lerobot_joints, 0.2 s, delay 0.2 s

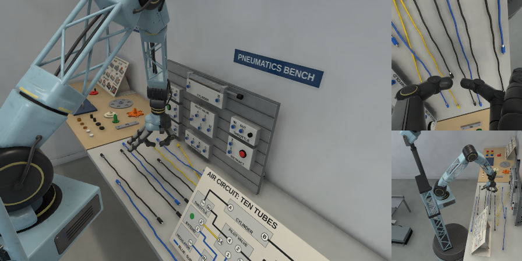R joints 25 41 25 114 -26 29 -106, 661 -35 148, 3 6 -100, -55 84 3, 15, tips 0 -20 158, 30 123 159, 0 18 160, -30 123 159. Torso joints 602. Base. Camera -202 -471 769, 84 25 -49, 31 -95 5
{"j1.pos": 24.9, "j2.pos": 40.5, "j3.pos": 24.9, "j4.pos": 114.3, "j5.pos": -26.1, "j6.pos": 29.0, "j7.pos": -105.8, "grip.pos": 10, "thumb_x.pos": 0.0, "thumb_y.pos": -20.2, "thumb_z.pos": 157.6, "index_x.pos": 30.3, "index_y.pos": 122.6, "index_z.pos": 158.9, "middle_x.pos": 0.0, "middle_y.pos": 17.7, "middle_z.pos": 159.6, "ring_x.pos": -30.3, "ring_y.pos": 122.6, "ring_z.pos": 158.9, "t1.pos": 602.4, "forward.pos": 0.0, "left.pos": 0.0, "turn_left.pos": 0.0}

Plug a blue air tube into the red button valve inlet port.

{"j1.pos": 24.3, "j2.pos": 50.2, "j3.pos": 27.0, "j4.pos": 104.6, "j5.pos": -34.6, "j6.pos": 35.2, "j7.pos": -121.3, "grip.pos": 10, "thumb_x.pos": 0.0, "thumb_y.pos": -20.2, "thumb_z.pos": 157.7, "index_x.pos": 30.3, "index_y.pos": 125.0, "index_z.pos": 156.7, "middle_x.pos": 0.0, "middle_y.pos": 17.9, "middle_z.pos": 159.6, "ring_x.pos": -30.3, "ring_y.pos": 125.0, "ring_z.pos": 156.7, "t1.pos": 602.5, "forward.pos": 0.3, "left.pos": 0.0, "turn_left.pos": 0.0}
